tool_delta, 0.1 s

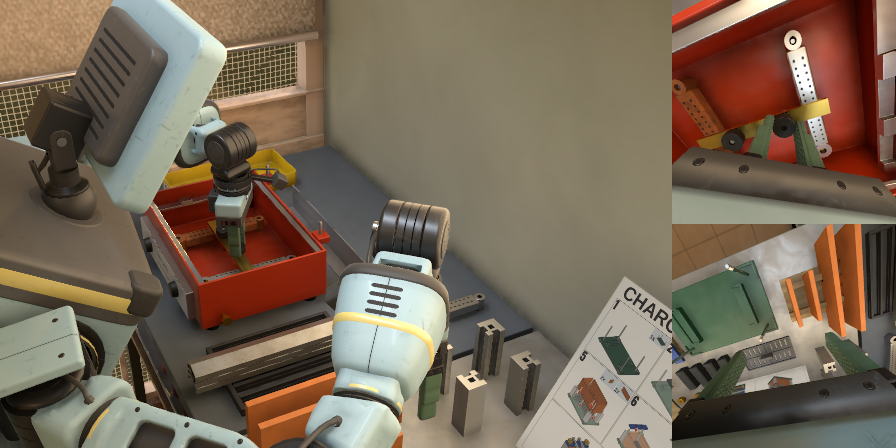R 88 701 776, 0 100 0, -37 0 93, 110. L -182 863 1318, 0 100 0, -10 0 -100, 29. Base. Camera 943, 0 53 85, 100 0 0

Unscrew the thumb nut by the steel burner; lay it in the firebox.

R500500500 L500500500500500473472 B500500500
